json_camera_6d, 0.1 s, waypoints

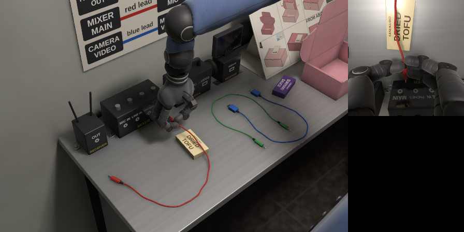R -1 23 1230, -6 70 71, -83 37 -43, 2, tips 0 -15 158, 15 6 160, -15 13 160. Base. Camera 903, 0 -73 -68
{"arm": {"position": [-0.001, 0.023, 1.230], "rotation": [0.561, 0.612, -0.558, -0.826, 0.367, -0.427], "gripper": 0.002, "thumb": [0.000, -0.015, 0.158], "index": [0.015, 0.006, 0.160], "middle": [-0.015, 0.013, 0.160]}, "base": [0.000, 0.000, 0.000]}

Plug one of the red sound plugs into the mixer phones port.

{"arm": {"position": [0.010, 0.019, 1.246], "rotation": [0.533, 0.592, -0.605, -0.846, 0.361, -0.391], "gripper": 0.000, "thumb": [0.000, -0.011, 0.156], "index": [0.015, 0.002, 0.158], "middle": [-0.015, 0.009, 0.158]}, "base": [0.000, 0.000, 0.000]}
